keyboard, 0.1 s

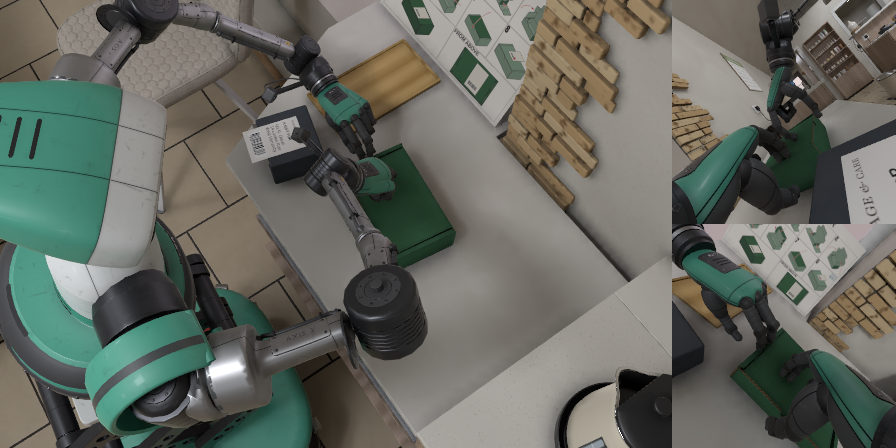R -5 1238 639, -8 99 -6, 79 10 60, 58, tips 15 10 124, 24 83 125, 6 83 125, -10 40 66, -22 39 60. L -15 1258 749, 38 78 -50, -45 63 63, 40, tips 15 -19 124, 24 -74 126, 6 -75 126, -10 -41 66, -22 -39 60. Base. Camera 2041, -4 90 42, 100 5 0

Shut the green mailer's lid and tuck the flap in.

R> d7 r11 s6 i1 q1 l1 x11 thumb 0 5 -1 index 0 -2 0 middle 0 -3 0 ring 0 0 -2 little 0 0 -1 L> a1 r13 w3 x6 thumb 0 -2 0 middle 1 -4 2
